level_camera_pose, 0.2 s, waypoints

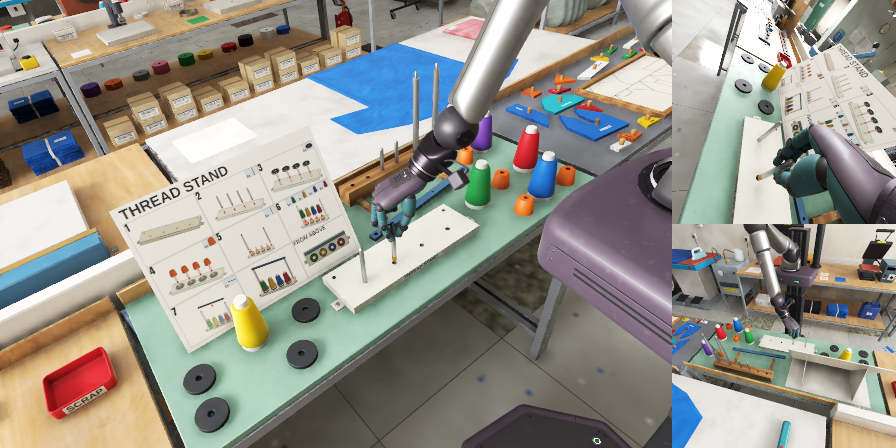R 50 584 653, -3 100 -1, -99 -3 -14, 1, tips 15 38 124, 24 54 126, 6 53 125, -10 43 58, -21 41 52. Base. Camera 690, -7 64 76, 99 11 0
R512646413497600499401497486001t500500500i500500500m500500500r500500500l500500500 B500500500

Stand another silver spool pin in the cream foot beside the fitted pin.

R512648413496600499401496486000t500507498i500498499m500497498r500499501l500500501 B500501500
